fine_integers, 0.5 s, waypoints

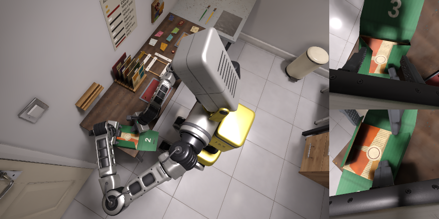R 341 196 34, 30 46 -83, 83 -55 0, 0. L 387 266 61, -5 -17 -98, 41 -90 13, 76. Base. Camera 108 340 981, 14 -35 -93, -85 -53 7
34088,19602,3396,-24426,-13047,-7336,0,38666,26593,6128,29199,6156,-1215,7576,0,0,0

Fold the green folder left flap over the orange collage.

34179,19509,3099,-24564,-13005,-7307,0,39043,25749,3394,29710,6252,-1933,7570,-8,1,1
